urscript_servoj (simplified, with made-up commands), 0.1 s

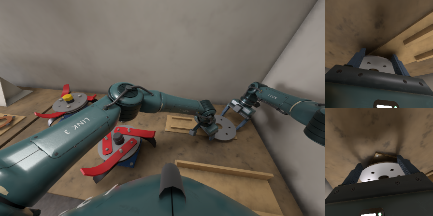R joints 76 38 -93 39 -70 83 -121, 557 -357 28, -15 29 -94, -88 -48 -1, 99. L joints 84 -17 -114 56 -88 49 15, 473 -202 26, 17 -28 -94, 88 48 1, 74. Torso joints 445. Base. Camera 112 5 528, 73 4 -69, 6 -100 0
right: servoj([1.3265, 0.6596, -1.6286, 0.6781, -1.2268, 1.4500, -2.1116])
right: rq_move(26)
left: servoj([1.4672, -0.3033, -1.9949, 0.9837, -1.5421, 0.8636, 0.2697])
left: rq_move(83)
set_torso([0.445])
set_base([0.000, 0.000, 0.0000])

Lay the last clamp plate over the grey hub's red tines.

right: servoj([1.3267, 0.6640, -1.6271, 0.6997, -1.2203, 1.4542, -2.1040])
right: rq_move(27)
left: servoj([1.4646, -0.3076, -1.9888, 0.9725, -1.5424, 0.8529, 0.2652])
set_base([0.000, 0.000, -0.0001])
